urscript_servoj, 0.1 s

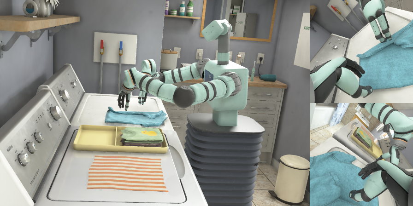R joints 66 33 -42 107 98 -95 33, 446 15 76, 0 0 -100, 34 94 0, 41, tips 13 12 104, 18 66 105, 4 67 106. L joints 73 54 -54 89 115 -74 2, 550 126 69, -1 0 -100, -43 90 0, 34, tips 13 -16 104, 18 -63 105, 4 -62 105. Torso joints 268. Base. Camera 578 1731 529, -11 -96 -26, -99 9 8
servoj([1.1569, 0.5686, -0.7310, 1.8656, 1.7179, -1.6550, 0.5712]) # right
rq_move(124) # right
set_thumb([0.013, 0.012, 0.104]) # right
set_index([0.018, 0.066, 0.105]) # right
set_middle([0.004, 0.067, 0.106]) # right
servoj([1.2743, 0.9470, -0.9422, 1.5532, 2.0156, -1.2954, 0.0290]) # left
rq_move(147) # left
set_thumb([0.013, -0.016, 0.104]) # left
set_index([0.018, -0.063, 0.105]) # left
set_middle([0.004, -0.062, 0.105]) # left
set_torso([0.268])
set_base([0.000, 0.000, 0.0000])

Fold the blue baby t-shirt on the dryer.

servoj([1.1910, 0.5080, -0.7918, 1.9082, 1.6605, -1.6500, 0.6906]) # right
rq_move(123) # right
set_index([0.018, 0.067, 0.105]) # right
set_middle([0.004, 0.067, 0.105]) # right
servoj([1.2879, 0.8810, -0.9279, 1.4166, 2.0865, -1.3545, -0.1272]) # left
rq_move(148) # left
set_base([0.000, 0.000, -0.0001])
